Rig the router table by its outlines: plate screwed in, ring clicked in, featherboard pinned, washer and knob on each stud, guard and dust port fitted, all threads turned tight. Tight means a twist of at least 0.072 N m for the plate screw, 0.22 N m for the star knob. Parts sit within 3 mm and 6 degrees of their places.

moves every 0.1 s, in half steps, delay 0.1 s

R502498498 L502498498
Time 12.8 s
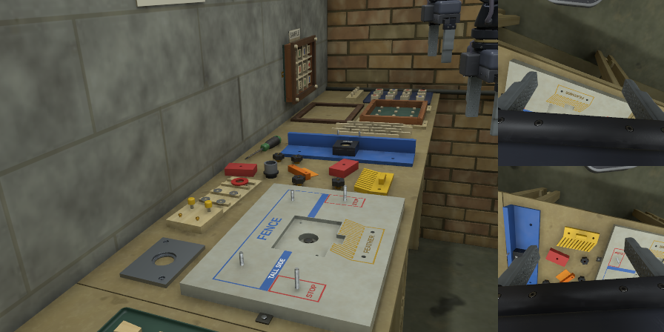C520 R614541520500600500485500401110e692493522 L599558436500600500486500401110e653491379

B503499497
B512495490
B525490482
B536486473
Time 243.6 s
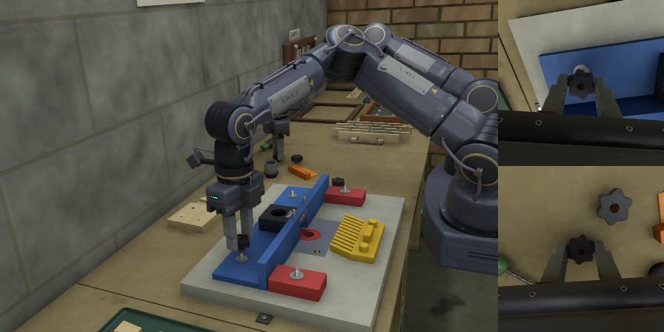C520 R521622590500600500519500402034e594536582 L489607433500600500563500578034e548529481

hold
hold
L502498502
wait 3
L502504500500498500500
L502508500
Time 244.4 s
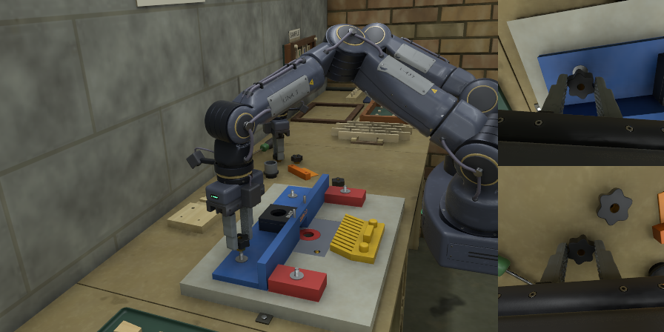C520 R521622590500600500519500402034e594536582 L489607433500600500563500577034e548529481

L502508498
L502508498
L502512500
L502516500
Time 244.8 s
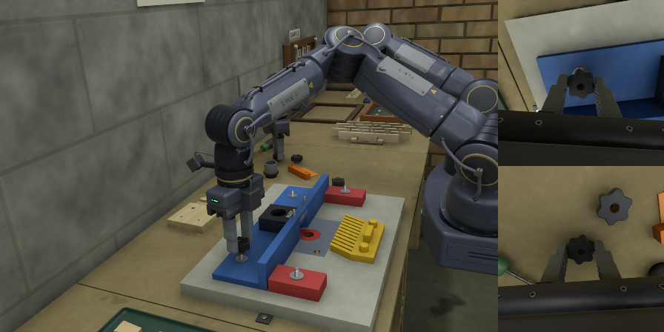C520 R521622590500600500519500402034e594536582 L489609433500600500563500578034e547530481

hold
L504502500
L504502500500500500500
hold
R502496498
R502480498500498500500
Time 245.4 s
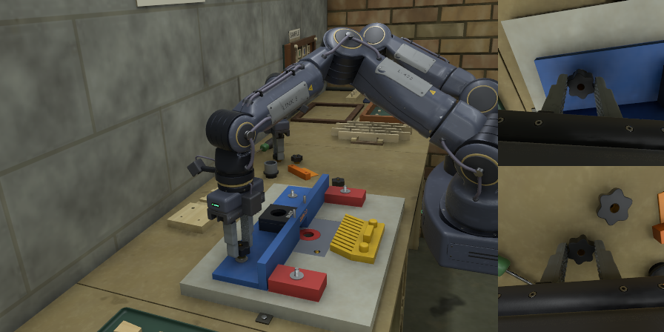C520 R521622590500600500519500402034e594536582 L489611433500600500563500578034e547530481

R502462494500494500500
R503448468500472500500
R503442438500446500500
R504454408500422500500
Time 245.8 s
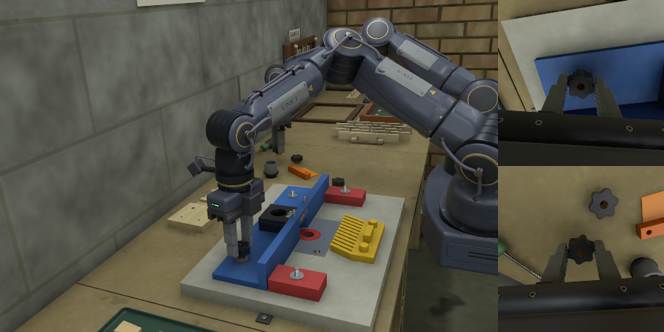C520 R521614586500600500534500406034e596533581 L489611433500600500563500578034e547530481

R504466386500402500500
R504476374500394498500e488492478
R504482378500394498500
R504486378500394500500
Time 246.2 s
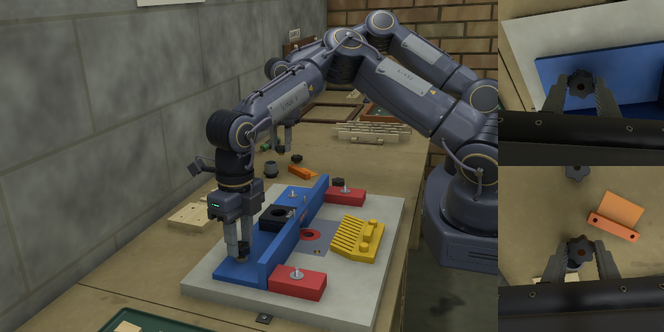C520 R521607561501600500588500452034e596527576 L489611433500600500563500578034e547530481

R504486374498390500500
R504488372498390500500
R504490376500392502500
R506490376500392502500e463520455
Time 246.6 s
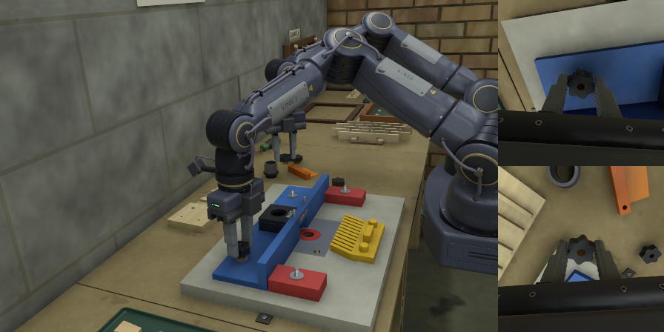C520 R521605534500600500594500533034e590528569 L489611433500600500563500578034e547530481

R504492380500396500500
R504498384498398500500
R504506398498410500500
R503516434500440500500
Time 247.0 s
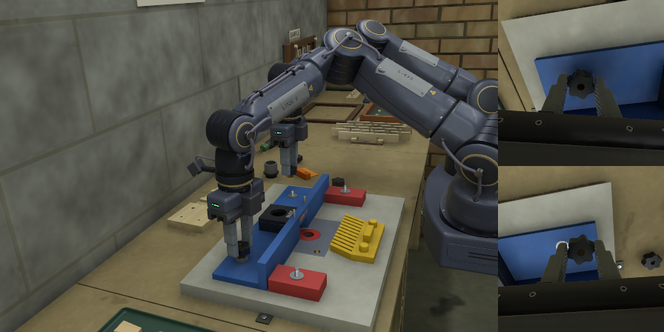C520 R521604508500600500544500590034e582532558 L489611433500600500563500578034e547530481

R503520466500470502500
R502514490498490502500
hold
hold
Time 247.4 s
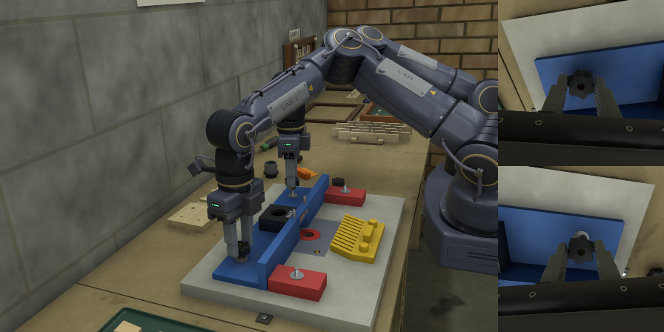C520 R521607501500600500523500597034e579535553 L489611433500600500563500578034e547530481

hold
R504502502502502500500
R504506502502504500500
hold
R502500500
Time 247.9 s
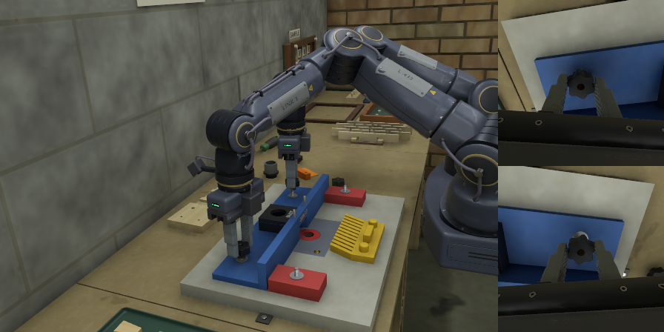C520 R521608501500600501525499597034e579535553 L489611433500600500563500578034e547530481

hold
hold
R502502500
R502506500
R502512500
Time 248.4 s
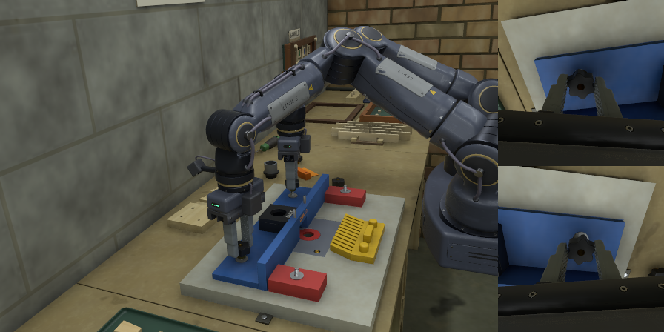C520 R521609501500600501525499597034e578536553 L489611433500600500563500578034e547530481

R502516502
R502512502
hold
hold
R502502500500546502500e500500500 L504502500500546500500
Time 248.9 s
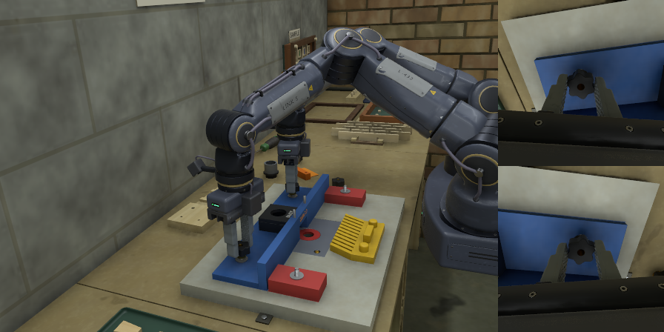C520 R521611501500600501525499597034e578537553 L489611433500600500563500578034e547530481

R502502500500594502500 L504502500500594500500
R504504500500610500500 L504502500500608500500e504474476
R504504500500610500500 L504502500500610500500
R504504500500612500500 L504502500500612500500e505474472
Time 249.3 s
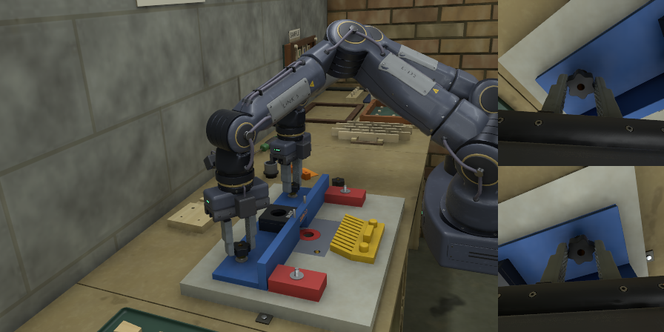C520 R521611501500600501572500569034e578534551 L489611433500600500594500534034e548526478

R504504500500612500500 L504502500500612500500
R504504500500612500500 L504502500500612500500
R502504500500610500500 L502502500500612500500e503478466
R502504500500614500500 L502502500502614500500
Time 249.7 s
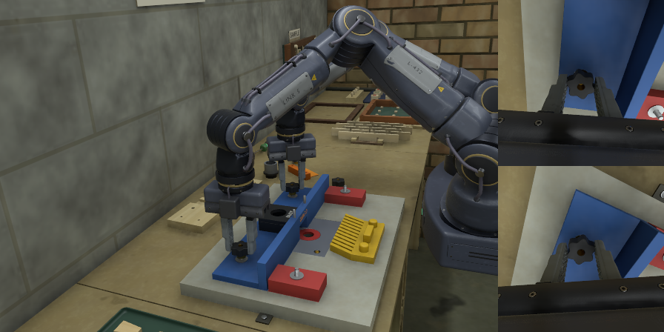C520 R521611501500600501600500494034e580530547 L489611433500600500589500454034e550519471

R502504500500612500500e504488484 L502502500500612500500
R502504500500610500500 L502502500500612500500
R502504500500612500500 L502502500502614500500e503484462
R502504500500612500500 L502502500500612500500
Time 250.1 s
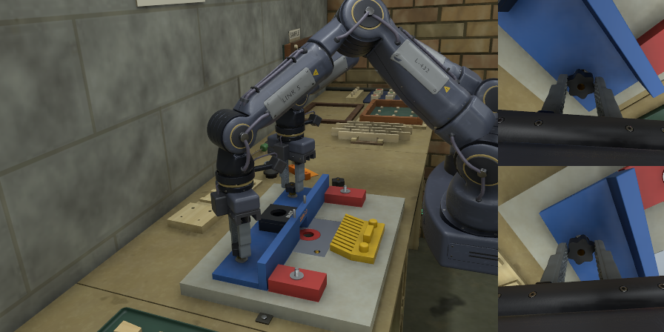C520 R521611501501600500562500421034e581526544 L489611433500600500523500403034e551514463

R502504500500614500500 L502502500500612500500
R502504500500614500500 L502502500500614500500
R502504500500612500500 L502502500500614500500e501490462
R502504500500612500500 L502502500500614500500
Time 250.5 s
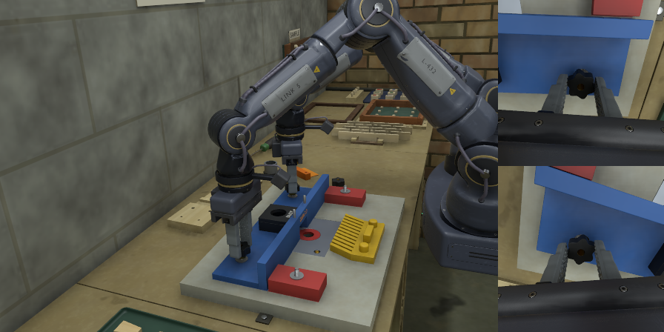C520 R521611501500600500483500402034e583523538 L489611433500600500443500418034e552511454

R502504500500612500500e506492478 L502502500500612500500
R502504500500614500500 L502502500500614500500
R502504500498612500500 L502502500500612500500
R502504500500614500500 L502502500500614500500e499498470
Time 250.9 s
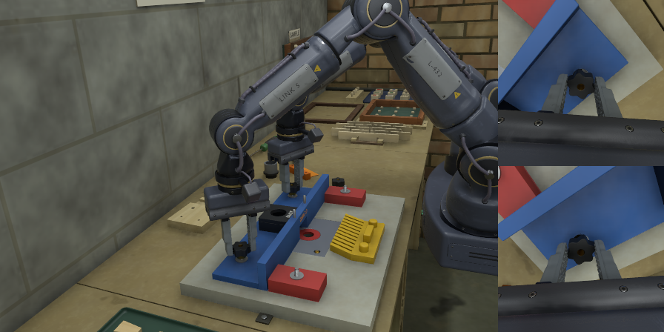C520 R521611501500600500416500446034e585520533 L489611433500600500401500487034e553509446

R502504500500612500500 L502502502500604500500
R502504500498612500500 L502502502500566500500
R502504500500602500500
R502504500500566500500
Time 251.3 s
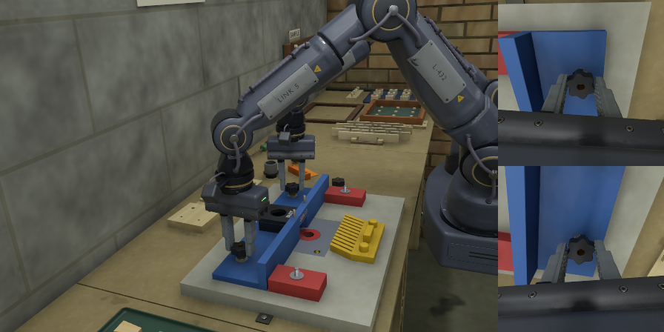C520 R521611501500600499404500528034e587517526 L489611433500600500416500554034e553508440

hold
R502504500500506500500
hold
hold
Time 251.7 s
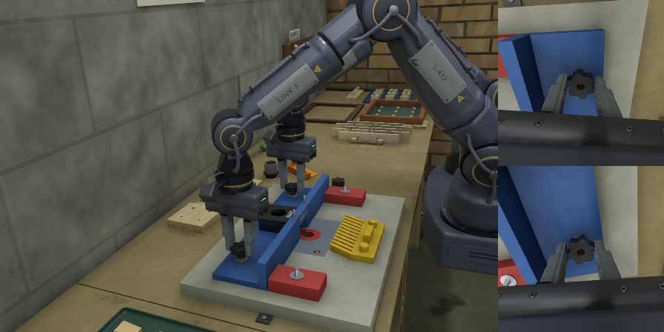C520 R521611501499600500416500554034e588517523 L489611433500600500417500556034e553508440

R502504500500500500510
hold
hold
hold
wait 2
